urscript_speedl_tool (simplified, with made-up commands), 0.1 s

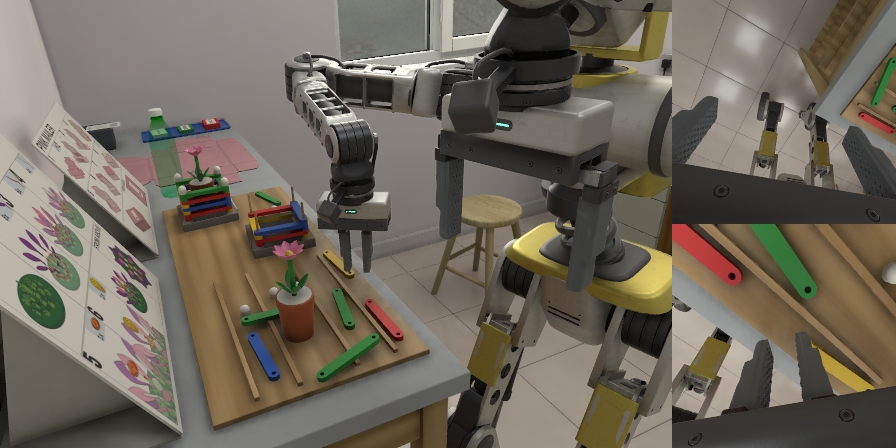R 5 418 712, 0 100 0, -98 0 22, 21. L 128 202 358, 0 100 0, -62 0 78, 110. Base. Camera 1355, -3 43 90, 100 7 0

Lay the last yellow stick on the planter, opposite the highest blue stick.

right: speedl(in_tool([-0.001, -0.003, 0.090, 0.00, 0.00, 0.00]), a=5)
right: rq_move(205)
left: speedl(in_tool([0.000, 0.000, 0.000, 0.00, 0.00, 0.00]), a=5)
left: rq_move(0)
set_base([0.000, 0.000, 0.00])
